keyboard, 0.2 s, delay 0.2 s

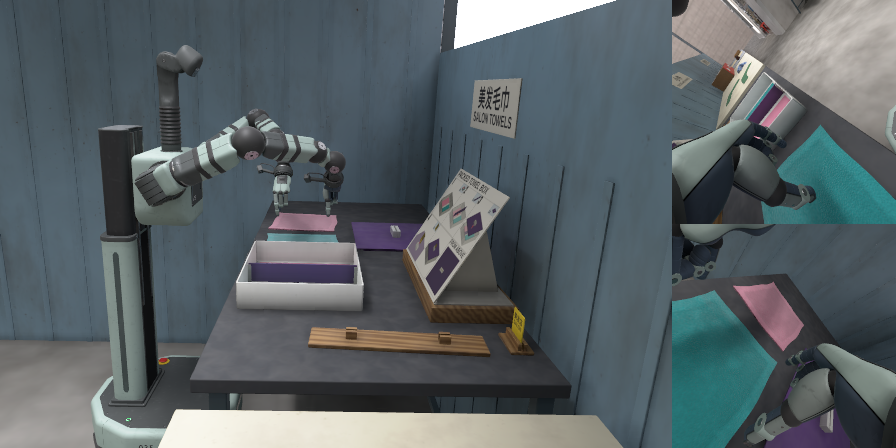R -14 398 1673, -1 100 -1, -2 1 100, 60, tips 12 -10 103, 13 89 104, 5 37 63, -9 34 56. L -180 401 1665, 0 100 0, -4 0 100, 39, tips 13 -4 105, 13 -75 105, 5 -37 62, -9 -34 56. Base. Camera 1329, 1 26 97, 100 -3 0

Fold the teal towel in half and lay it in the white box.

R> x1 B 0 7 0.0
